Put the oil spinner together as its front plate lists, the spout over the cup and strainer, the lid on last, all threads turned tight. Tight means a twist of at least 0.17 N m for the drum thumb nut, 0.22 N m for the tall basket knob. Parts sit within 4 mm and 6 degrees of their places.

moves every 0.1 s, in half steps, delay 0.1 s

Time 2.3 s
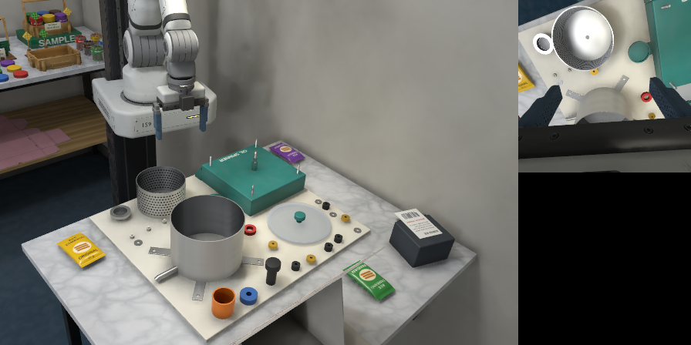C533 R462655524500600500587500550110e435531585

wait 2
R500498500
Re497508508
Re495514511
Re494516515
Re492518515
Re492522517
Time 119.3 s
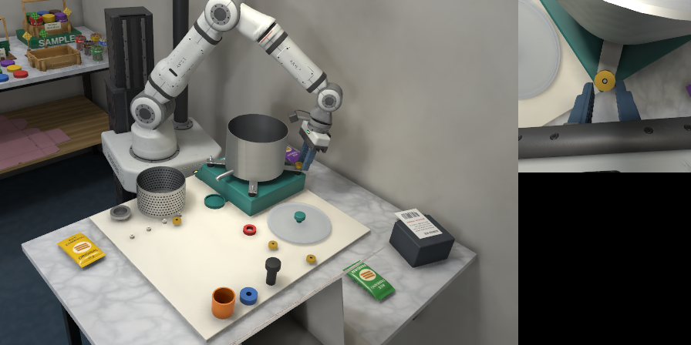C533 R551694558480598495472500596025e485589582

R472500501
R456500495
R457500491
R471500491
R499500494
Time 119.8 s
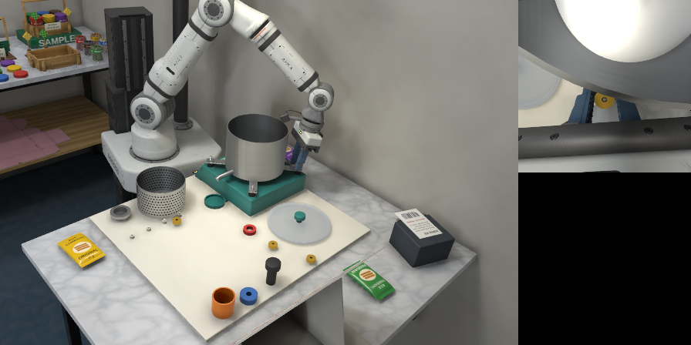C533 R545694557481598494472501596026e481586582

R527500497
R544500505
R547500508
R531500508
R507500507
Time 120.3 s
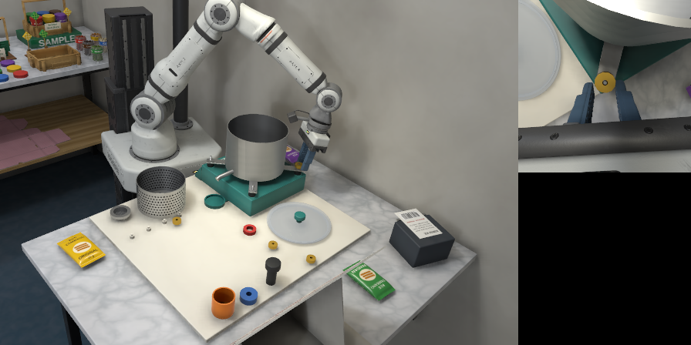C533 R550694558480598495472500596026e485589582

R478500501
R458498495
R461500489
R477500491
R502500498
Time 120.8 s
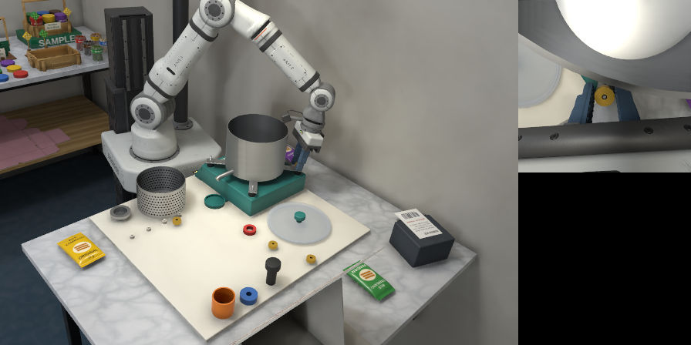C533 R545694557481598494472501596025e481586582

R520500502
R518500504
R508500503
hold
hold
R500500500500500500494
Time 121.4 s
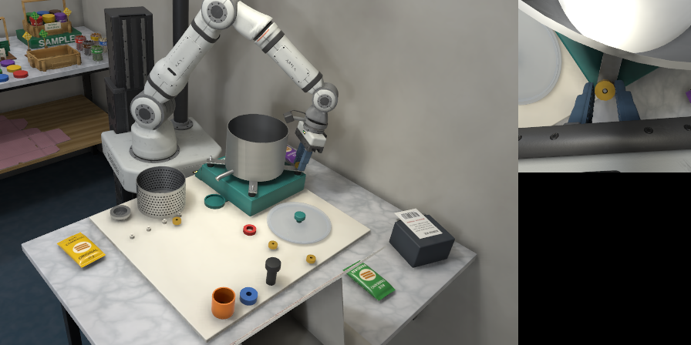C533 R547694557481598494472500596025e483587582

hold
hold
hold
R500500498500502500495
R500500498500506500500
R500500498500516500500
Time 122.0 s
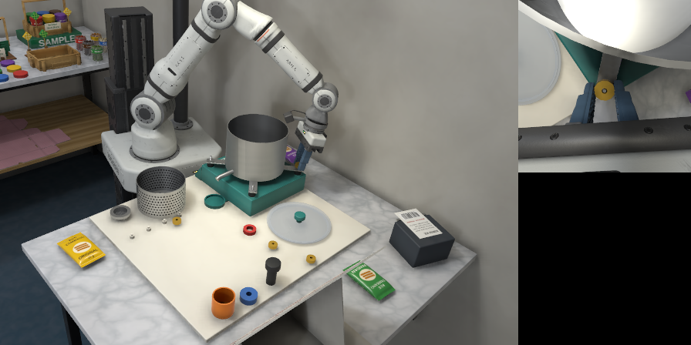C533 R547694558481598494473500596023e483587582

R500500498500528500500
R500500500500538500500
R500500500500542500500
R500500500500544500500
R500500500498546500500
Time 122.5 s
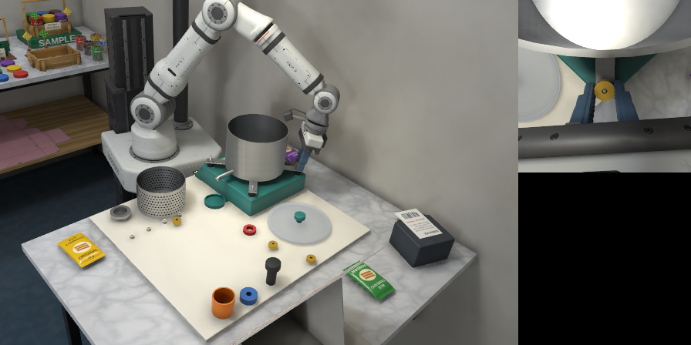C533 R547694558480598500498500600023e483588581

R500500500498536500500
R500498500500520500500
hold
hold
R500500500500500500517
